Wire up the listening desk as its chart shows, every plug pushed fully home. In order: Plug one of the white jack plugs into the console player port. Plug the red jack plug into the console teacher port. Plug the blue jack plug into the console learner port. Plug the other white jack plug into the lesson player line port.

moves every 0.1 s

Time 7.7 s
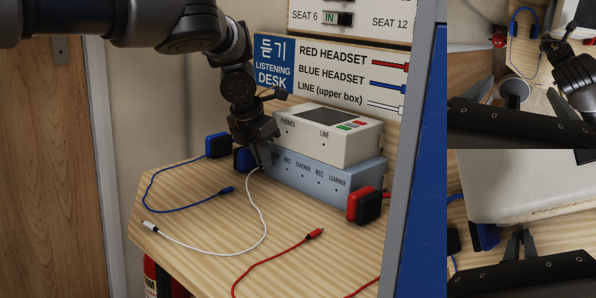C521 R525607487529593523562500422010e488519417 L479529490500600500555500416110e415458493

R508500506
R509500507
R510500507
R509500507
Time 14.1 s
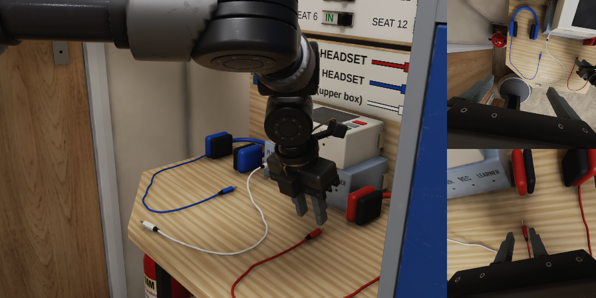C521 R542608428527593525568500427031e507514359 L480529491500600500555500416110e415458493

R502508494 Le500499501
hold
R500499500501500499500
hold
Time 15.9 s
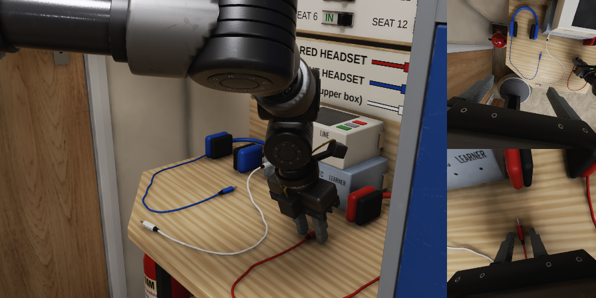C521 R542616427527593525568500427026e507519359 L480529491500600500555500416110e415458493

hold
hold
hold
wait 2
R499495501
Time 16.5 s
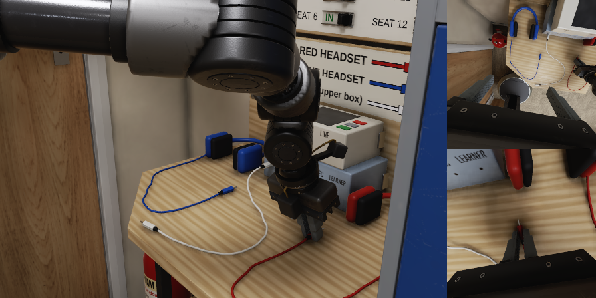C521 R542616427527593525568500427010e507519359 L480529491500600500555500416110e415458493

R498488504
R497479509
R493472515500501500500
R489472525500502500500
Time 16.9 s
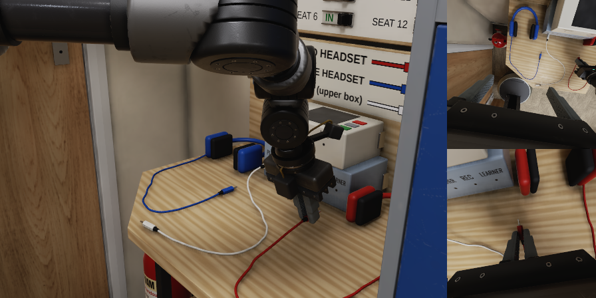C521 R540607432528593525567500426010e507515360 L480529490500600500555500416110e415458493

R485478536500503500500
R482489543499503500500
R481497547499503500500e495499547
R482503547500503500500e492502548
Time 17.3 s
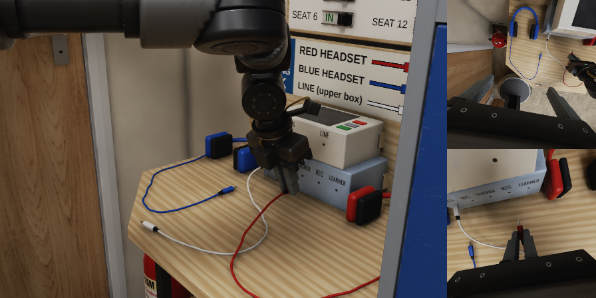C521 R533603449528593524564500423010e506513375 L480529491500600500555500416110e415458493

R487506548500503500500e489505549
R497508542
R509510532500501499500
R516508520
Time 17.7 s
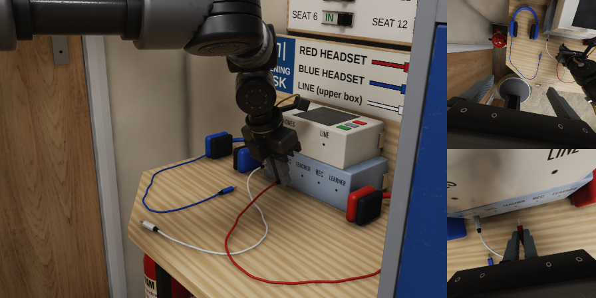C521 R533606465529593523562499422010e501516393 L480529491500600500555500416110e415458493

R514505510
R509501505
R503500502
hold
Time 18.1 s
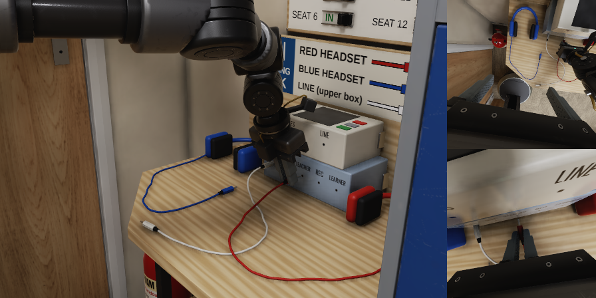C521 R536607467530593523562500422010e499518397 L480529491500600500555500416110e415458493

hold
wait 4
R500500499
hold
hold
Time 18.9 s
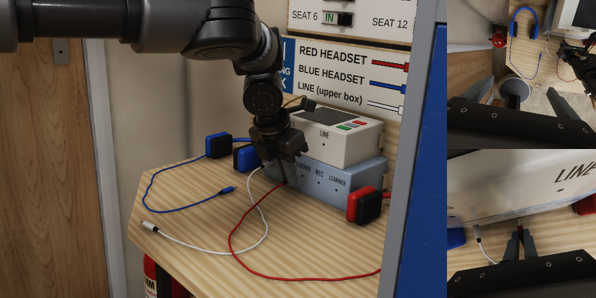C521 R536607466530593523562499422010e499518396 L480529491500600500555500416110e415458493

hold
R500500501
R502500502
R503500503
R504500503
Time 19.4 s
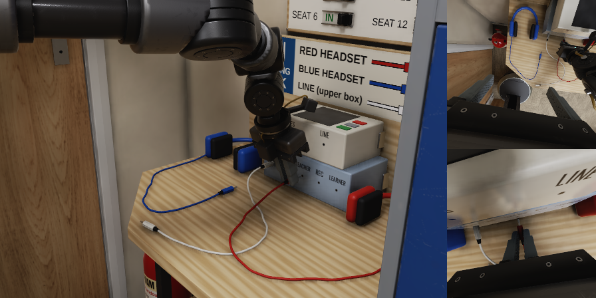C521 R537607467530593523562500422010e499519397 L480529491500600500555500416110e415458493

R504500504
R504499504
R504499503
R505500503
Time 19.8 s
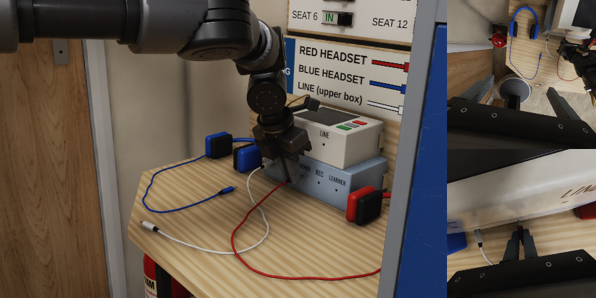C521 R538607468529593523562500422010e498519399 L480529491500600500555500416110e415458493

R506500504
R506500504
R506500504
R507500505501500499500
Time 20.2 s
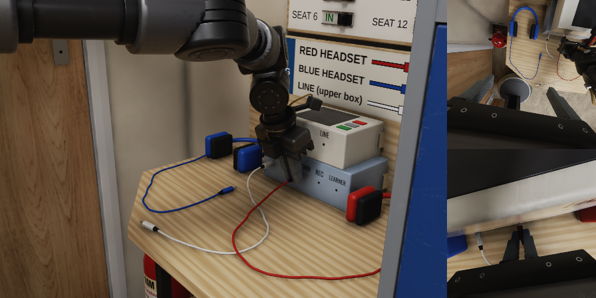C521 R539607469529593523563500422010e497520401 L479529490500600500555500416110e415458493

R508500505
R509500506
R510500507
R509500506
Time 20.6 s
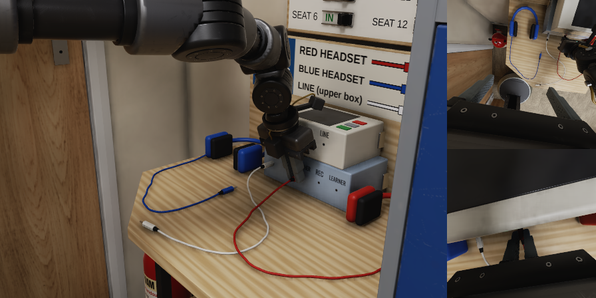C521 R540607470528593523563500422010e496520403 L479529490500600500555500416110e415458493

R511500508
R501502501500500500500
R502501500501500499500
hold
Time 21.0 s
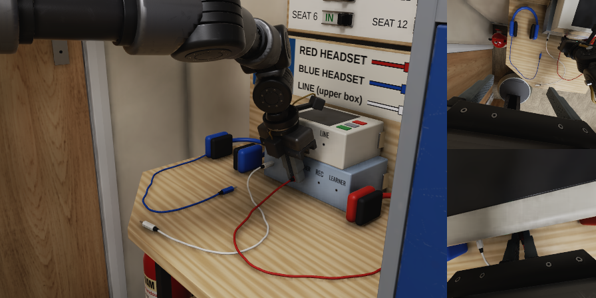C521 R540607470528593522563500422010e496520403 L480529491500600500555500416110e415458493

hold
hold
hold
R501499500501501498500
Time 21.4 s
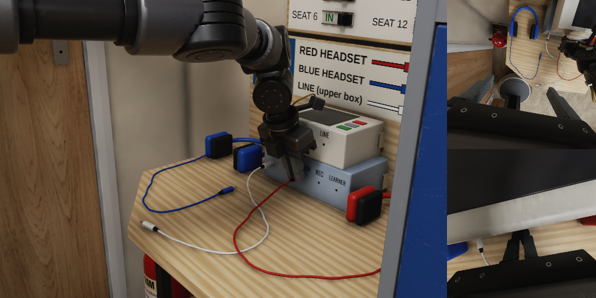C521 R540607470528593523563500422010e497520403 L480529491500600500555500416110e415458493

R500499499
R500499499501500499500
hold
hold
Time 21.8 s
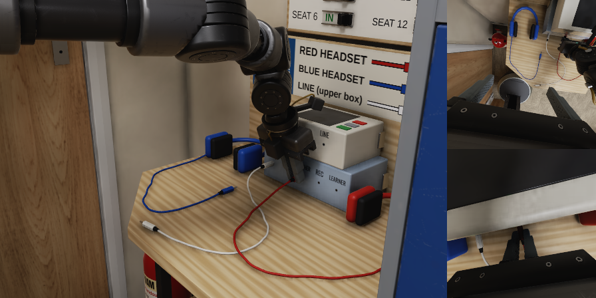C521 R540607470529593524563500422010e497520401 L480529491500600500555500416110e415458493

R500499499500500500521
L500500499
hold
R499500500 L500500500
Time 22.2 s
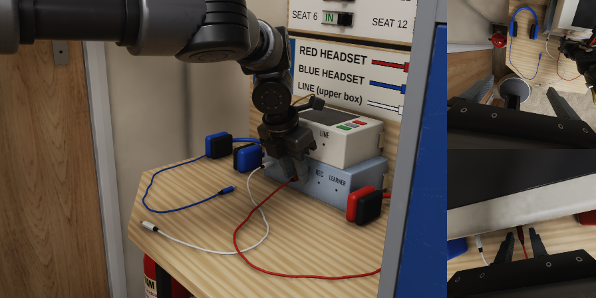C521 R540607470529593524563500422031e497520401 L480529490500600500555500416110e415458493

hold
hold
R497496499
R494489496
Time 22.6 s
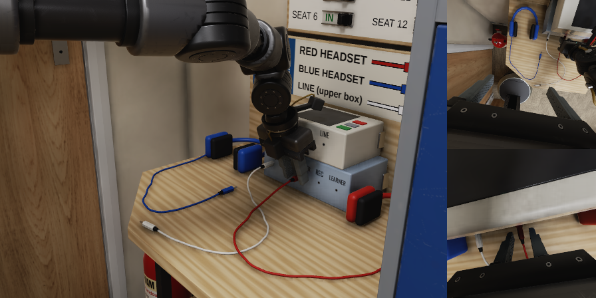C521 R540607470529593524563500422031e498520400 L480529491500600500555500416110e415459493

R486483495
R474481495
R462485498
R454490503e502489497
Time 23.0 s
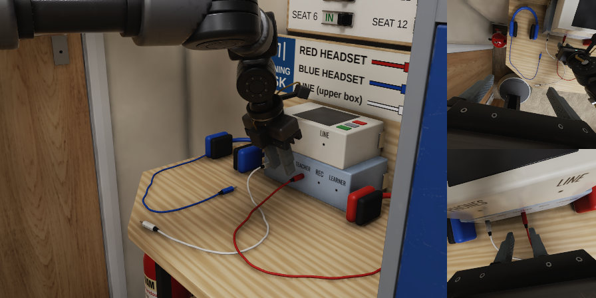C521 R531600468529593524563500422031e500515395 L480529491500600500555500416110e415459493

R449499507500500500500
R449506509
R454514508
R463519507500500500500
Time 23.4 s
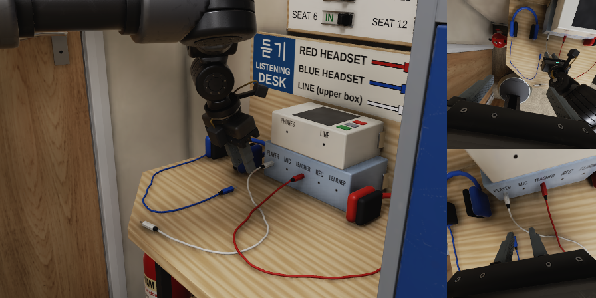C521 R511602471530592524563500422031e499515398 L480529491500600500555500416110e415459493

R473521504
R483517503
R490512502500499500500
hold
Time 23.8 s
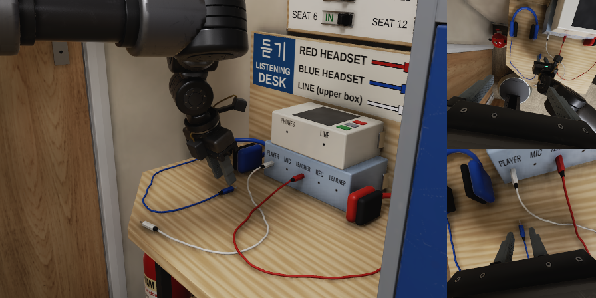C521 R503609472530592524563500422031e497520401 L480529491500600500555500416110e415459493

hold
hold
R501505499
R501510499500501500500e499505501
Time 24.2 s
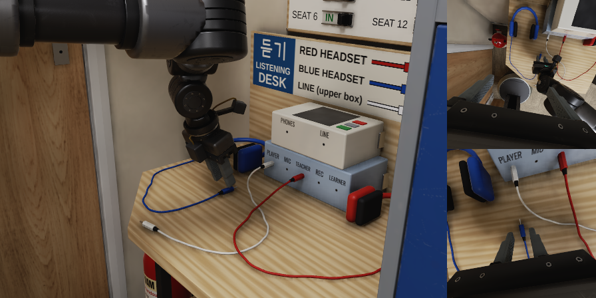C521 R503610472530592524563500423031e497521401 L480529491500600500555500416110e415459493

R502514499e498505503
R502513500e498507502
R501510500e499507500
R500506500
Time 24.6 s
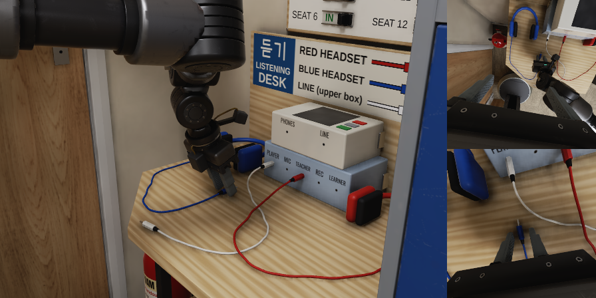C521 R503615472530592524563500422031e496524402 L480529491500600500555500416110e415458493

R500503500
hold
hold
R500500500500500500468
hold
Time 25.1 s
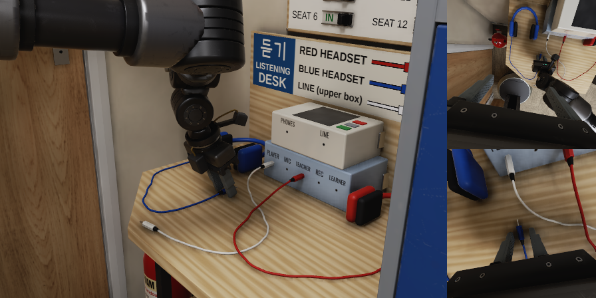C521 R503616472530592524563500422031e496524402 L480529491500600500555500416110e415458493

hold
hold
hold
hold
R500498499
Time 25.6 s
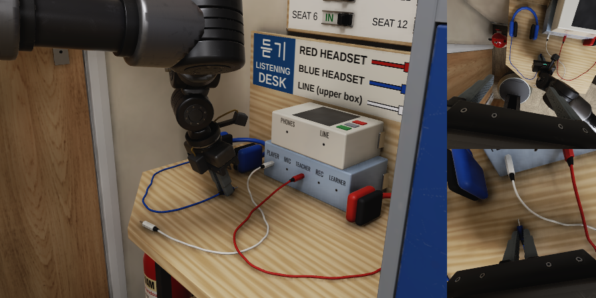C521 R503616472530592524563500422010e496524402 L480529491500600500555500416110e415458493

R502492498
R505483496
R511474492
R518470486
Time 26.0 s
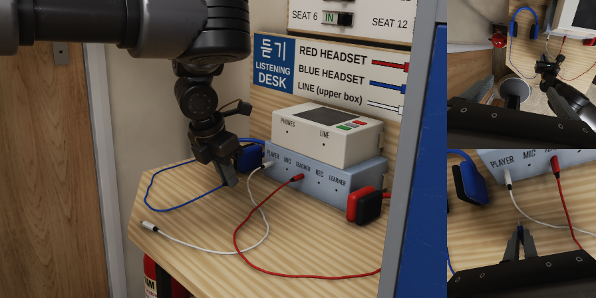C521 R507608470530592524563500422010e498521399 L480529491500600500555500416110e415458493

R528474478e512479474
R536483472e513484468
R541493468e512491465
R542499467
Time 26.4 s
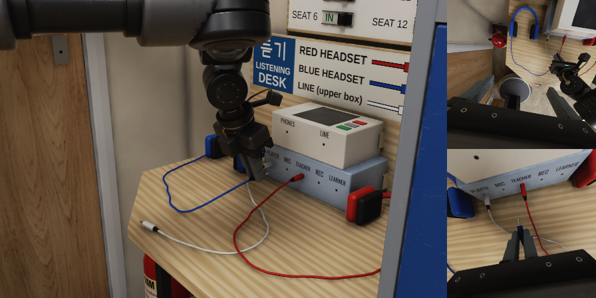C521 R521602458530592524563500422010e503514387 L480529491500600500555500416110e415459492

R543503467
R543503468 L499500500
R544504472
R544506477e502502485
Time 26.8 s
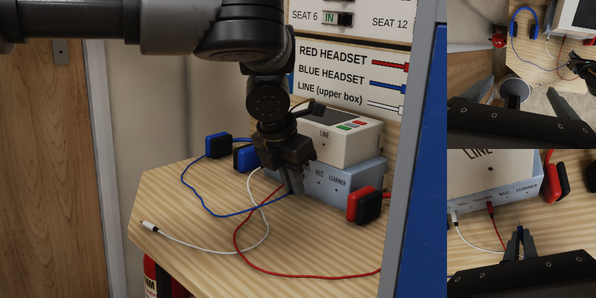C521 R536604447530592524563500422010e506515375 L480529491500600500555500416110e415458493

R538509493
R529509508
R518507513
R511502510
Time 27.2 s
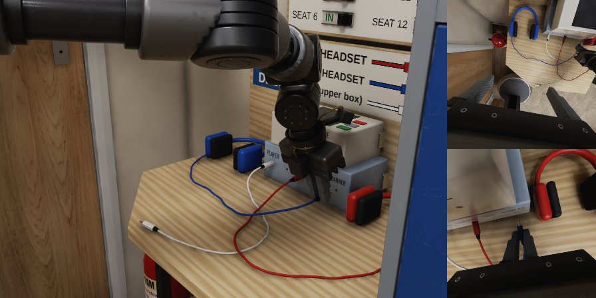C521 R550607448530593524563500422010e505518380 L480529491500600500555500416110e415458493

hold
R501499502
hold
hold
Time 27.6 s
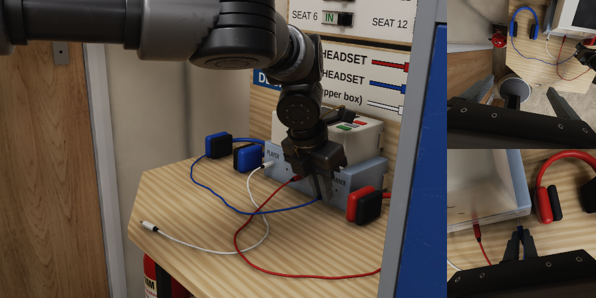C521 R550607449530592524563500422010e504519381 L480529490500600500555500416110e415458493

hold
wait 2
R501500501
R503500503
R504500504
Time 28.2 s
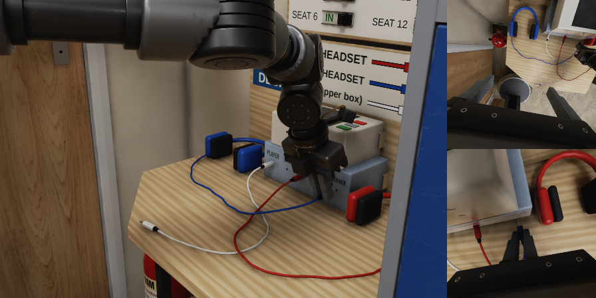C521 R550607449530592524563500422010e504519382 L480529491500600500555500416110e415458493

R504500504
R504500503
R504500503
R504499503
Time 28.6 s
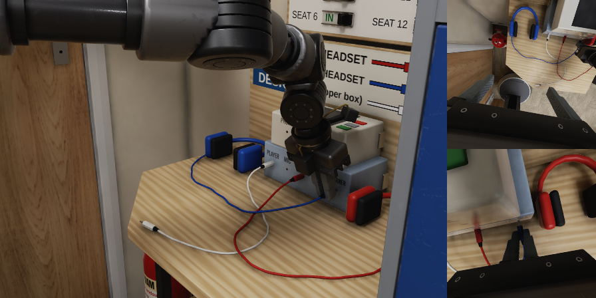C521 R552607451530592524563500422010e503519385 L480529491500600500555500416110e415458493

R505500503
R506500504
R507500505
R507500504
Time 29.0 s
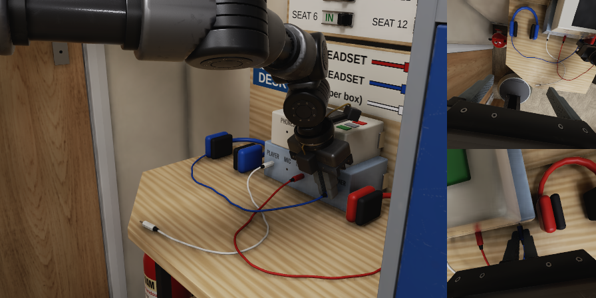C521 R553607452529593524563500422010e503520387 L480529490500600500555500416110e415458493

R508500505
R509500506
R510500506501501498500
R509500506
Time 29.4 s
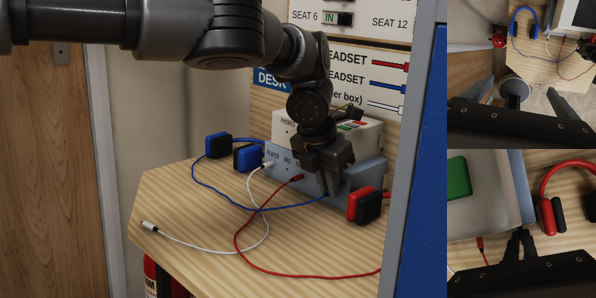C521 R554607452528593523563500422010e502520390 L479529490500600500555500416110e415458493

R510500507
R501501501500500500500
R502501500501500499500
hold
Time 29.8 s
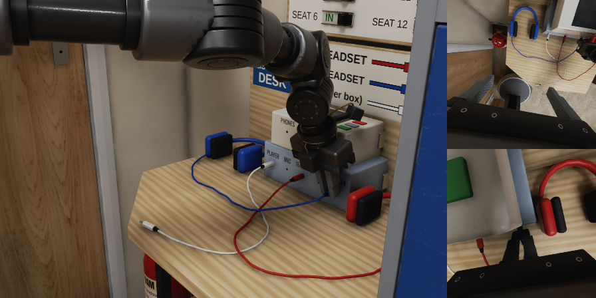C521 R554607452528593523563500422010e502520389 L480529491500600500555500416110e415458493

R502500501501500499500
hold
hold
R501499500501501498500
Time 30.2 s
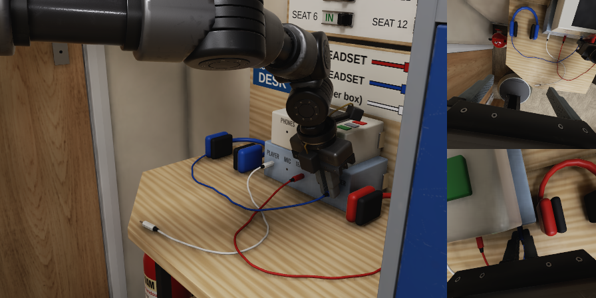C521 R554607452528593523563500422010e502520389 L480529491500600500555500416110e415458493

R500500499 L501500500
hold
R500499498
hold
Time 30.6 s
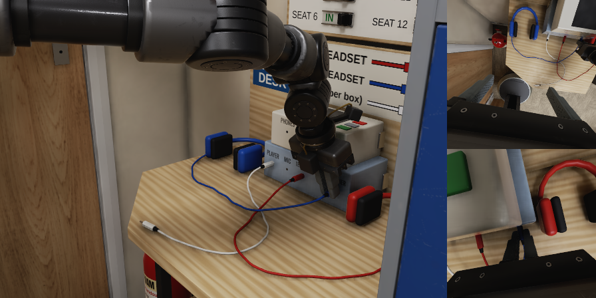C521 R554607452530592524562500422010e502520388 L480529491500600500555500416110e415458493

hold
hold
R500499498500500500521
hold
hold
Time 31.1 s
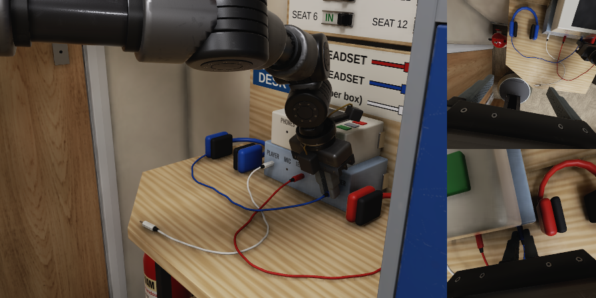C521 R554607452530592524562500422019e502520387 L480529491500600500555500416110e415458493

hold
R499500501 L499500500
R499500502
R497496500
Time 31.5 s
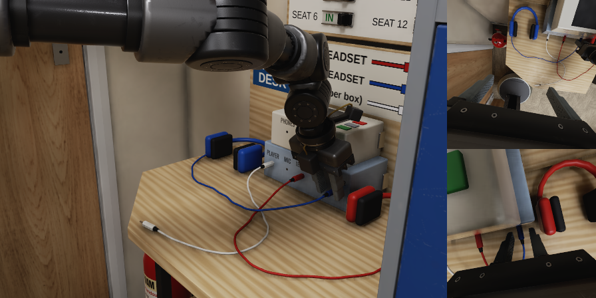C521 R554607452530592524562500422031e502520387 L480529491500600500555500416110e415458493

R494489495
R486483488
R477480481
R468482476499494501500
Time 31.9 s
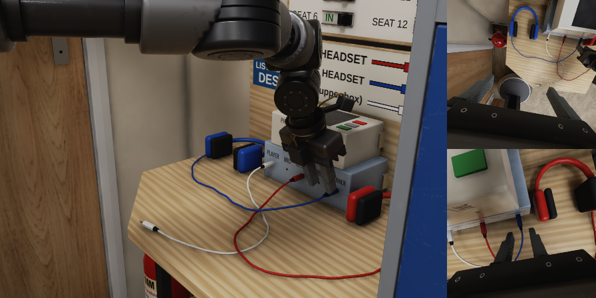C521 R548600447530592524563500422031e505516379 L480529491500600500555500416110e415458493

R459487471496484502500e507482460
R452492471493474503500e504482464 Le500499500
R446496475492467503500e502485470
R442500483493464504500e500489480
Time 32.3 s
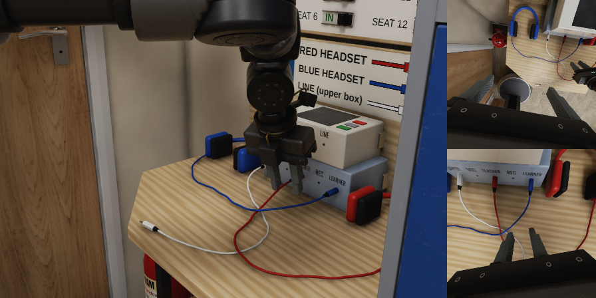C521 R528597436519595525587496450031e507509364 L480529491500600500555500416110e415458493

R441500491494463504500 Le500501499
R439502496496462504500
R439500499498461504500
R438502499499461504500
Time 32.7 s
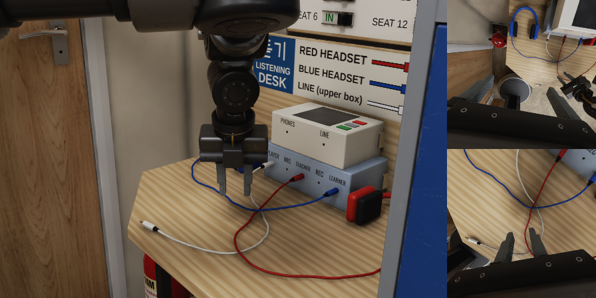C521 R507598435503597525600498494031e507506361 L480529491500600500555500416110e415458493

R439500499501462504500
R440503500503462504500
R440509499505462504500
R447515499506465504500
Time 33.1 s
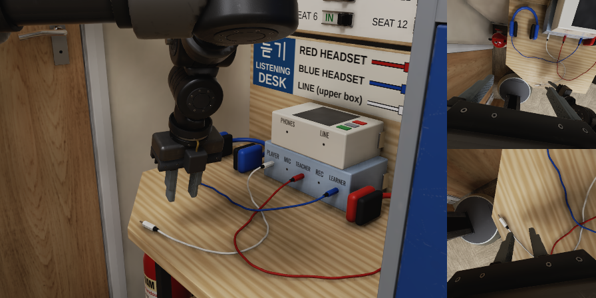C521 R480600434483595526586502551031e507508362 L480529491500600500555500416110e415458493

R458521500506469504500
R470523500506475503500e500518508
R481520500505483502500
R490512499503490501500
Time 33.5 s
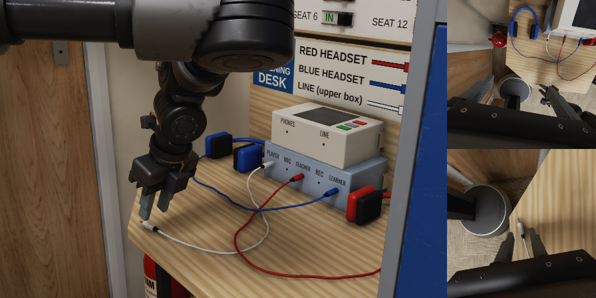C521 R469608434472593525567500575031e507515364 L480529491500600500555500416110e415458493

R495505499
R499501500
hold
hold
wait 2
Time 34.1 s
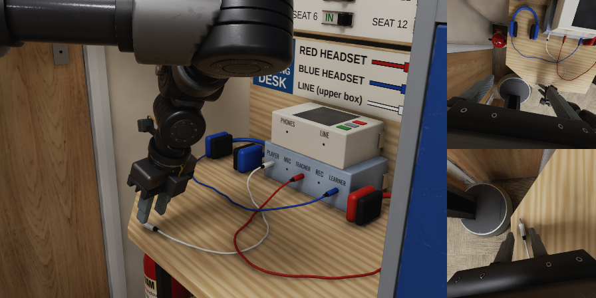C521 R469609434471592525565500576031e507517365 L480529491500600500555500416110e415458493

R499505502
R498510504
R498514503
R499514502
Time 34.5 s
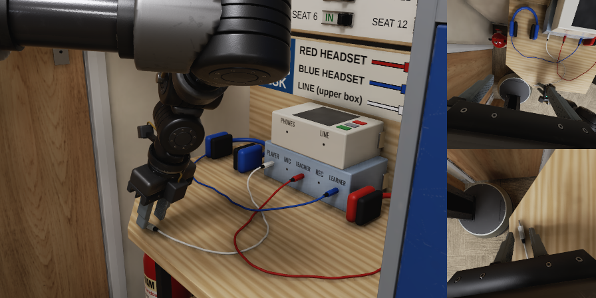C521 R468612435471592525565500576031e506519366 L480529491500600500555500416110e415458493

R500510500
R500506500
R500503500
R500501500500500500468
